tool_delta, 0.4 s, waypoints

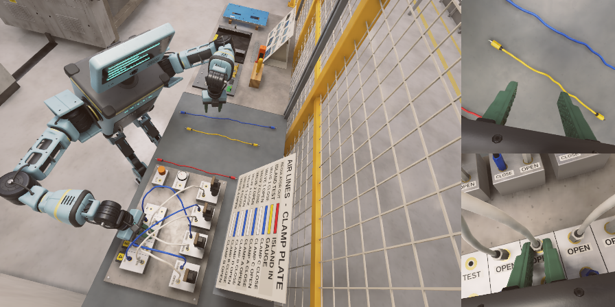R -225 991 189, 57 81 -17, -26 -2 -97, 15. L 5 859 776, -3 100 9, 98 1 18, 57. Base. Camera 1062, 10 85 52, 99 -11 0

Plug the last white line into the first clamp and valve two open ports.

R500500501500497500485 L498501500500500500500 B500500500
